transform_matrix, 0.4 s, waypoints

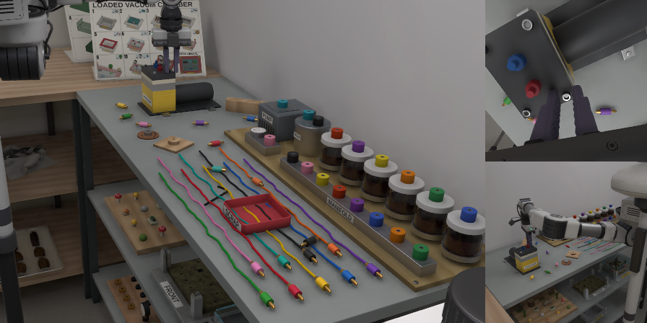R 740 185 139, 0 0 -100, 93 -36 0, 16. Base. Camera -174 -1436 680, 54 73 -41, 82 -58 5
matrix: 0.357 0.934 0.003 0.740 0.934 -0.357 0.001 0.185 0.002 0.003 -1.000 0.139; gripper: 0.016
base: 0.000 0.000 0.000

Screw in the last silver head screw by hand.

matrix: -0.504 0.864 0.001 0.740 0.864 0.504 0.003 0.185 0.002 0.003 -1.000 0.140
